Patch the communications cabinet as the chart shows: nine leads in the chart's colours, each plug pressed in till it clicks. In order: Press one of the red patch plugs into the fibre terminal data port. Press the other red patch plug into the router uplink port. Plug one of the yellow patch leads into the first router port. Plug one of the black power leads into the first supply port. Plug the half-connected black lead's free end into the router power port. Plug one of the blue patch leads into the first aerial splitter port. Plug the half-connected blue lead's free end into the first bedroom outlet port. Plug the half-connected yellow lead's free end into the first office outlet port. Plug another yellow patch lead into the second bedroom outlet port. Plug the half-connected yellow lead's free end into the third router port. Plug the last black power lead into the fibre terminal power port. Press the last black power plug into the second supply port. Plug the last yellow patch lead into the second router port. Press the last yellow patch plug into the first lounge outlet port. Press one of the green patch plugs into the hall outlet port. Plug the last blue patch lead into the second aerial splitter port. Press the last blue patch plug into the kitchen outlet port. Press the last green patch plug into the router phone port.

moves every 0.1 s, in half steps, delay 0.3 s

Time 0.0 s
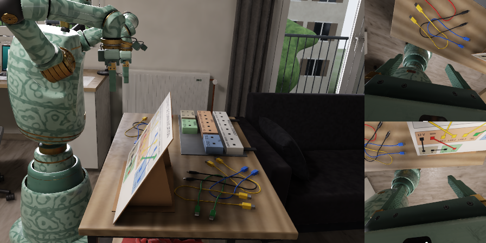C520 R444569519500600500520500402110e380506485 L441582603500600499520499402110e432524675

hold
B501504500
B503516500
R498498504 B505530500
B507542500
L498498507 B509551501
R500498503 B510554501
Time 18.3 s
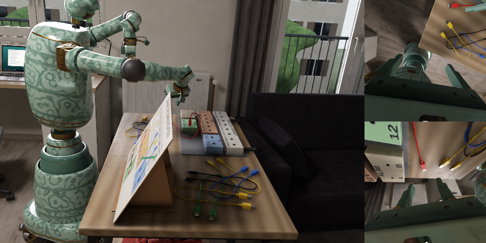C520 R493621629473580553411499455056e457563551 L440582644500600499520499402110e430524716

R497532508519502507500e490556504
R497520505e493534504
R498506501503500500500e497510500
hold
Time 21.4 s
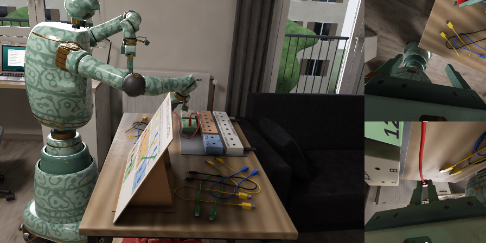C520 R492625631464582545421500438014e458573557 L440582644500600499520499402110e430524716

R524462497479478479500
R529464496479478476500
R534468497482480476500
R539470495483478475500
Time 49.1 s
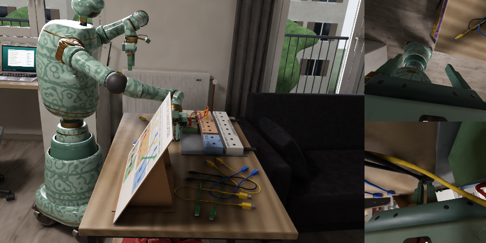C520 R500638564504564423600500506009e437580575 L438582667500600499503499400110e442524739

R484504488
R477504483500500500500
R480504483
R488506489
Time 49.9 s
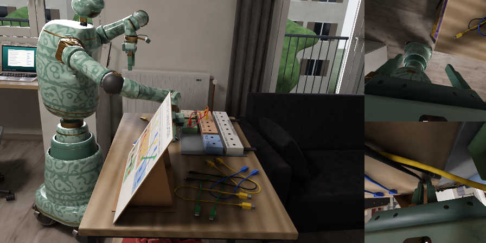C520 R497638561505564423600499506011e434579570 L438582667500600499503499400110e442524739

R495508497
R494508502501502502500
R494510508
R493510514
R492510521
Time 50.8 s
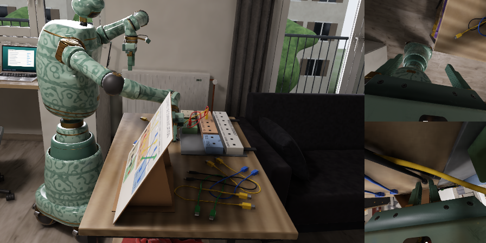C520 R496638563505562422600499506019e434580571 L438582666500600499503499400110e442524739

hold
R499514514
hold
hold
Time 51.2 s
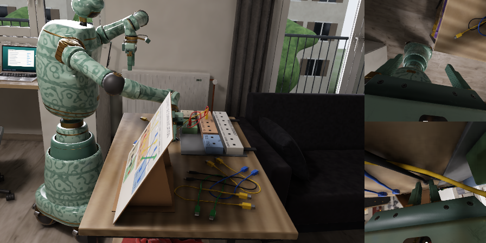C520 R496638565505563422600500506009e435580572 L437582666500600499503499400110e442524739

hold
R500486506508502501500
R498458504514502501500e494466478
R500434503521506500500
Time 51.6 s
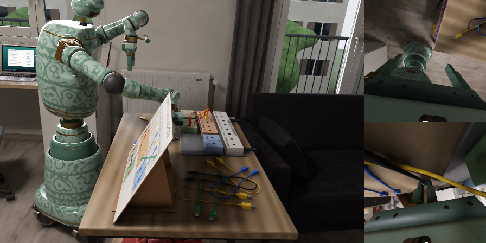C520 R496638565504563422600500506009e435580572 L437582667500600499503499400110e442524739

R498430513528512499500
R501436526534512499500
R505442536534512499500
R508448546534512499500
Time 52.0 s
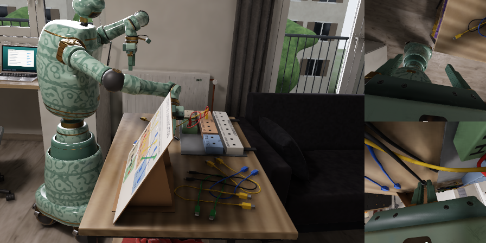C520 R496628567502572431600500503009e434572568 L438582667500600499503499400110e442524739

R512454556534512499500
R513462563533512498500
R515468569534512497500
R517474571536512495500
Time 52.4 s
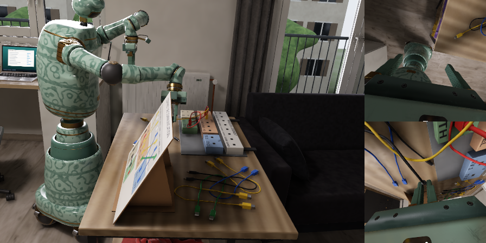C520 R497617575497588452600500493009e435565568 L438582666500600499503499400110e442524739

R515478572533512495500
R516478573534512494500
R518482575533512492500
R519488574533512492500
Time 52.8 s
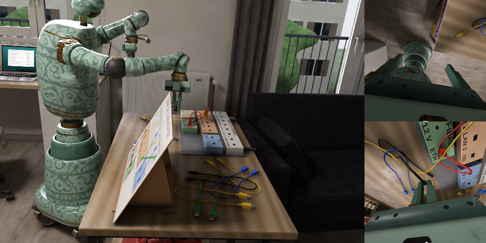C520 R501610590496597476599500484009e438562571 L438582666500600499503499400110e442524739

R519490574533512492500
R519492574533512489500
R519494576533512489500
R519496576533512489500
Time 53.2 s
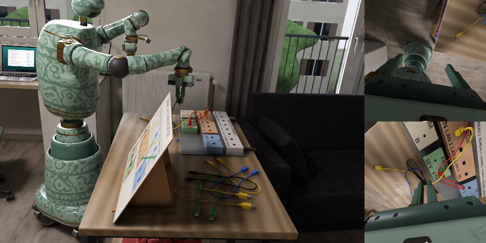C520 R505607607500600501597500474009e440563575 L438582666500600499503499400110e442524739

R521496575532512488500
R521500572531512486500
R520508568531512486500
R518526556532512485500
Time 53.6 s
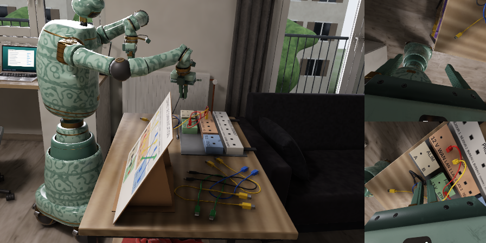C520 R509606624509596526594500465009e441567577 L438582666500600499503499400110e442524739

R514544543531512484500
R508554525525510486500
R505556509519508489500
R501550502512506492500
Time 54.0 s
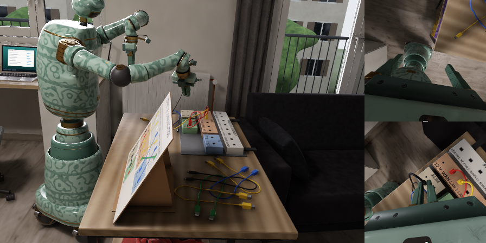C520 R513609637520588544591500458009e440574577 L438582667500600499503499400110e442524739

R499540498
R497522500
R498508501500500500500
hold
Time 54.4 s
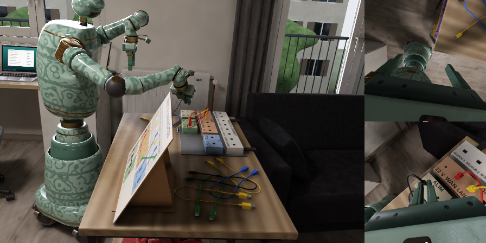C520 R515622640530578555588500453009e435586575 L438582666500600499503499400110e442524739

R499498498
hold
hold
hold
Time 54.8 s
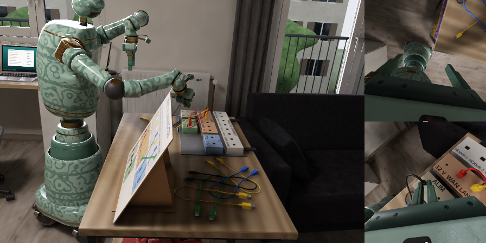C520 R515624640530578555588500452009e434587575 L438582666500600499503499400110e442524739

R498510501497500503500
R497518503494498502500
R497516503
R497510500
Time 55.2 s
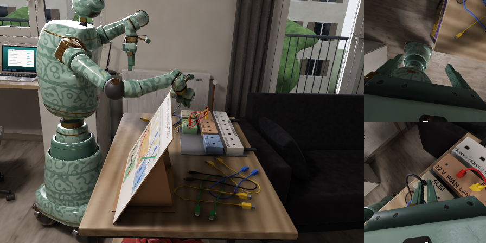C520 R515625640529579554588500452009e435587576 L438582666500600499503499400110e442524739

R497508500
R498510501
R500510503
R500510500
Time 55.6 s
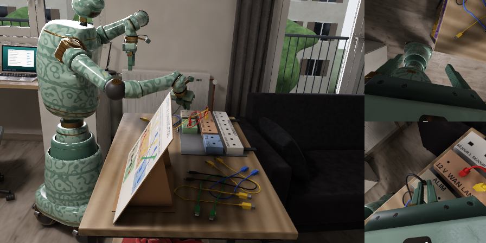C520 R514628640528580553588500453009e435588576 L438582666500600499503499400110e442524739

hold
hold
R498508501
R500512503
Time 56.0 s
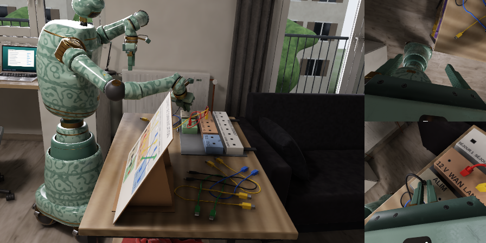C520 R514629641529580553588500453009e435589577 L438582666500600499503499400110e442524739

R500516503
R498518501
hold
hold
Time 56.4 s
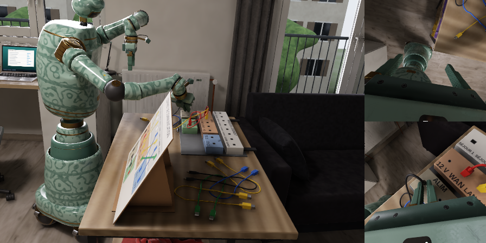C520 R515630641529579554588499453009e435589577 L438582666500600499503499400110e442524739

hold
R499508498
R497504497
R496500495
R496498495
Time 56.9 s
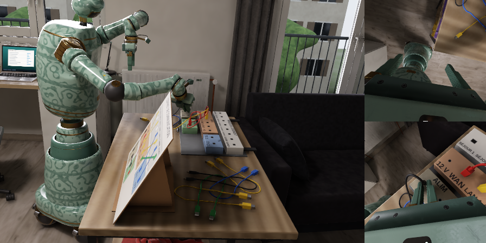C520 R515630641529579554588499453009e434589577 L438582666500600499503499400110e442524739

hold
hold
R496498495498500501510
R496498495498500501505
hold
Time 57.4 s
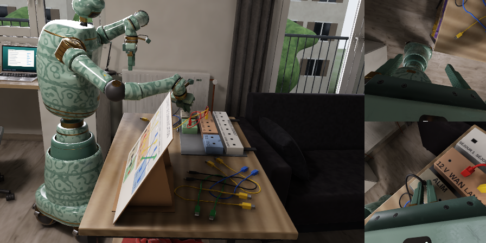C520 R515630641529579554588499453009e435589577 L438582667500600499503499400110e442524739

hold
R498494501
R498486501
R500484500500500500485
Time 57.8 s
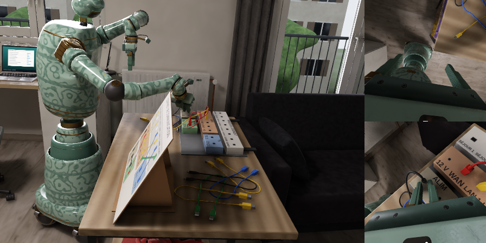C520 R514630640528580553588500453014e434589577 L438582666500600499503499400110e442524739

hold
hold
hold
hold
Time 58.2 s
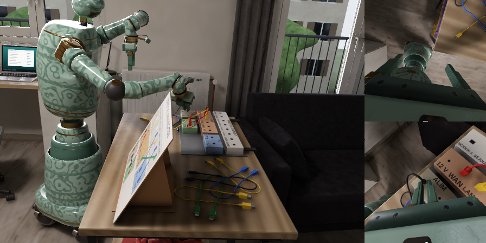C520 R514628640528580553588500453009e435588577 L438582666500600499503499400110e442524739

hold
R498504501
R498508501
hold
R500504500500500500510
R500504500500500500505
R500500503
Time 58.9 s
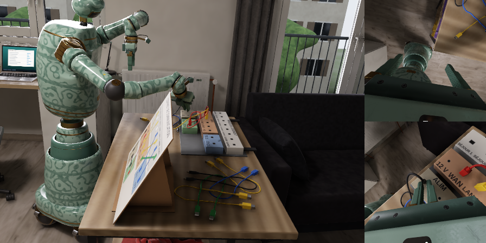C520 R514628640529580553588500453009e435588577 L438582666500600499503499400110e442524739

R501494504
R502490506
hold
hold
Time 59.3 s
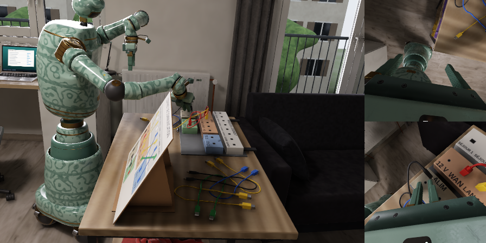C520 R514629641528580553588500453014e435588577 L438582666500600499503499400110e442524739

hold
R497498500500500500485
hold
hold
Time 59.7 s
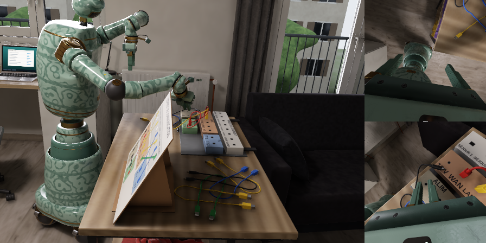C520 R515628641529580553588500453014e435588577 L438582666500600499503499400110e442524739

R500500500
hold
hold
hold
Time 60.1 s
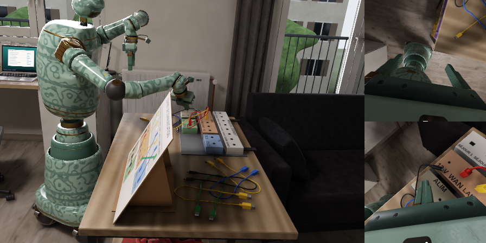C520 R515628641529580553588500453000e435588577 L438582666500600499503499400110e442524739

hold
R498478501
R497456500
R489440499
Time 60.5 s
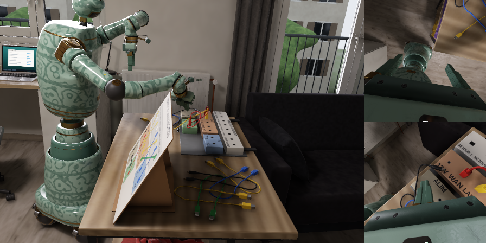C520 R515628641528580553588500453000e435588577 L438582666500600499503499400110e442524739

R477434501
R449446499
R424464498
R410476497
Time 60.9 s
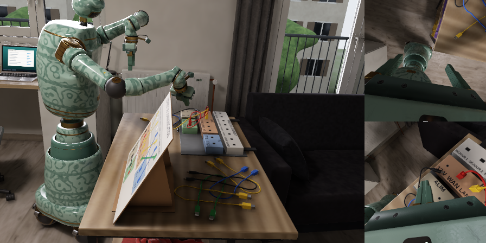C520 R513618641529580553588500453000e435583574 L438582666500600499503499400110e442524739

R408480498
R416482499
R425486499500498503500
R436488500
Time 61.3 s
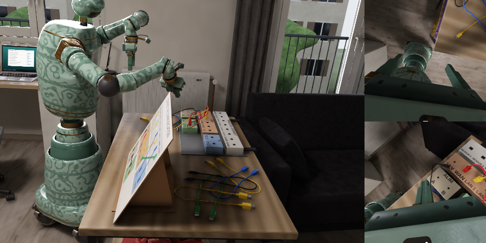C520 R497610640530579553588499452000e426580563 L438582666500600499503499400110e442524739

R449490499
R470494499
hold
hold
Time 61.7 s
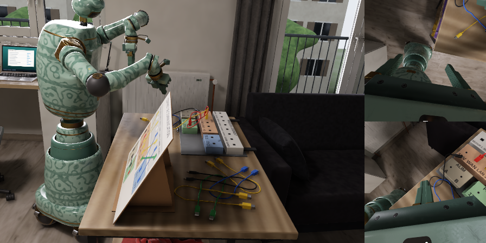C520 R482607640529580553588500453000e419578556 L438582666500600499503499400110e442524739

hold
R498498501
B503500499
B508500500
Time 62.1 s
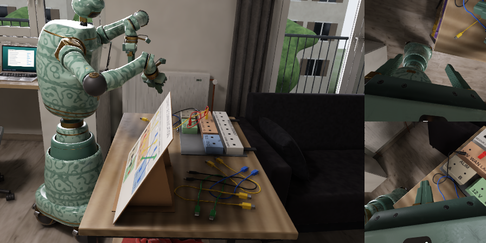C520 R480607640528580553588500453000e419577556 L438582666500600499503499400110e442524739

B513500500
B517500500
B520500500
B521500500
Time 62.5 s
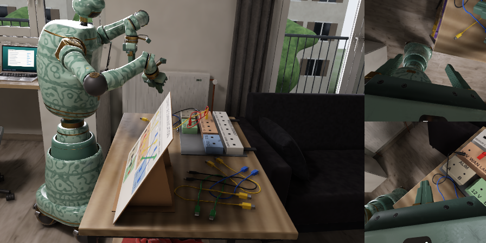C520 R482607640528580553588500453000e422577556 L440582666500600499503499400110e445524739

B520500500
B517500500
B513500500
B508500500
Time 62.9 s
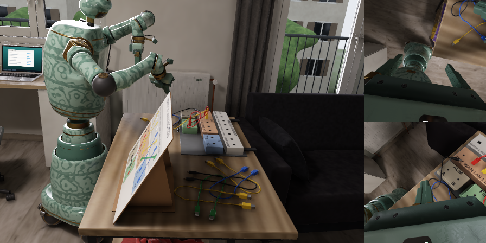C520 R490607640528580553588500453000e429577556 L448582667500600499503499400110e452524739

hold
hold
hold
hold
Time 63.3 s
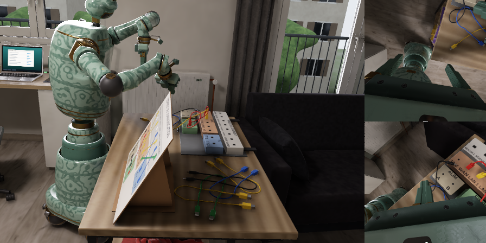C520 R496607640528580553588500453000e435577556 L454582667500600499503499400110e458524740

hold
R508502503488492505510 L507500523500496497500
R517504507478484511516 L515500548500492497500
R519506510474480512500 L527500570500488497500
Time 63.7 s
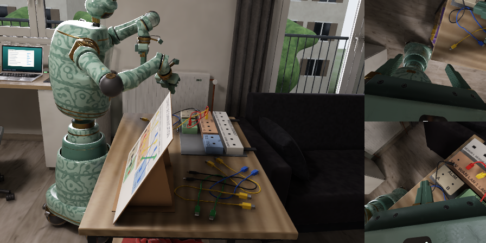C520 R496607640528580553588500453000e435577556 L454582667500600499503499400110e458524740

R519506507472480511508 L533500583500486494500
R520504504471480509500 L532498591502484493500
R517502504473480508507 L535498597503482492500
R518502505471482507500 L537500600503482492500
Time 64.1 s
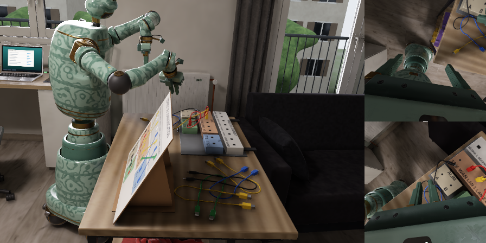C520 R499608642516589543593500464024e446574565 L459582679503600499510499401110e456524754

R520502504471482507508 L537500600503482492500
R520502504470480505500 L536500602503482492500
R521504503471480504508 L536498602505482493500
R521502503470480502500 L537498603505480493500
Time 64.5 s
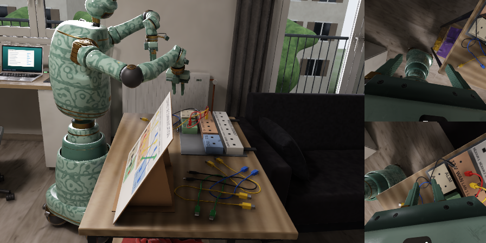C520 R504609642505597524598500478039e456569576 L467582700509600501523499403110e449525773

R521502503470482502508 L539500602505480493500
R522500504470482499500 L539500602505482493500
R524500503472480498500 L537498600506482492500
R523500501469480498500 L537498603506480492500
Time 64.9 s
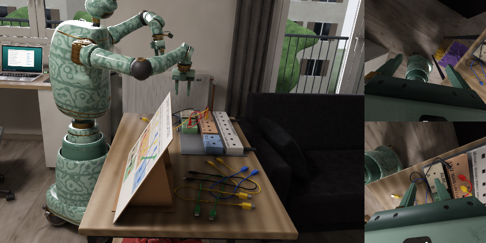C520 R509609643500600502600500494055e463563588 L475582722513599504537499407110e439527789

R524500503470480497500 L539498602506480492500
R524502503472480495500 L536498596506482492500
R524504503471482494500 L534498590505484493500
R524504503471482494500 L530498580506488495500
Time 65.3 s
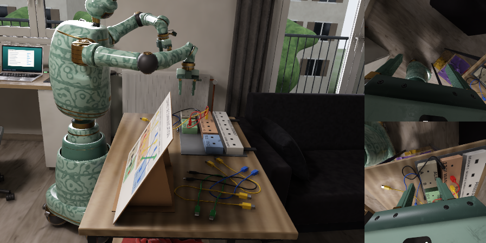C520 R514609644501598479600500509055e467560601 L484582745518598509550499413110e429530798

R524506503472480492500 L523500565505492496500
R524508503471480491500 L515498538
R524510503472480490500
R522512504474480488500
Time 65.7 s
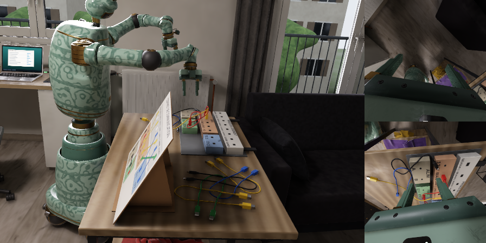C520 R520610644509591459597500523055e469560612 L491583764520597514559500419110e424533803

R520514501474480488500 L499498498
R517516501473480487500
R514518501475482487500
R511526501481486490500
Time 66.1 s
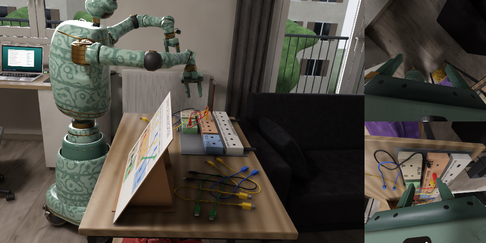C520 R525612645521581445593500536055e469563618 L492583767521597515559500420110e424533803

R508528501488490492500
R503520500493494495500
hold
hold
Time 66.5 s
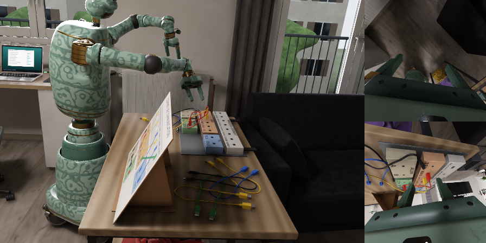C520 R528617645536566434587500549055e468569622 L492582767521597515559500420110e424533803

hold
R502514496500498500464
R503530492
R502536493
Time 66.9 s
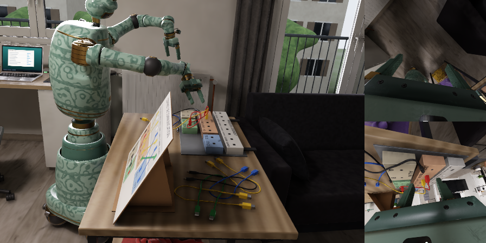C520 R529619645538564434586500550055e468570622 L492582767521597515559500420110e424533803

R500534497
R497530500
R499522498
R499514498
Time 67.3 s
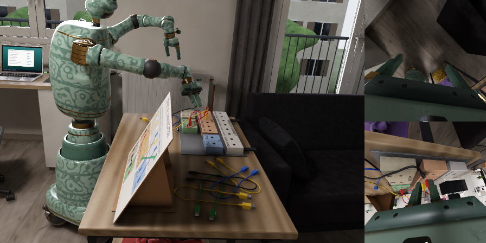C520 R529625644539564434586500551019e467574623 L492582767521597515559500420110e424533803

R499510498
R499510498501500502481
hold
hold
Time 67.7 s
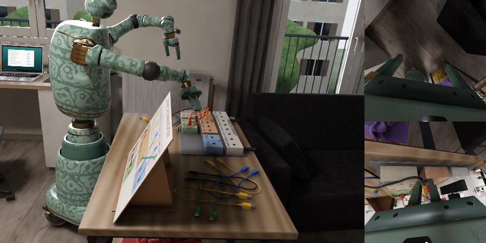C520 R529629644540563434586500551019e467576623 L492582767521597515559500420110e424533803

hold
hold
hold
R496488498507506505500
R494466500512512508500
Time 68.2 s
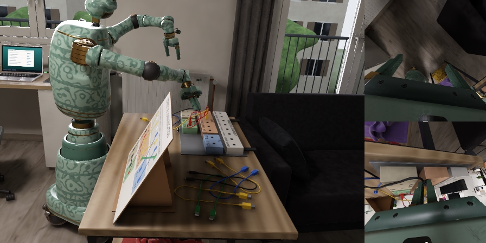C520 R529629644540563434586499551009e467576623 L492582767521597515559500420110e424533803

R494460500516518510500
R491468502521524511500
R489476502525526510500
R490478501526526509500
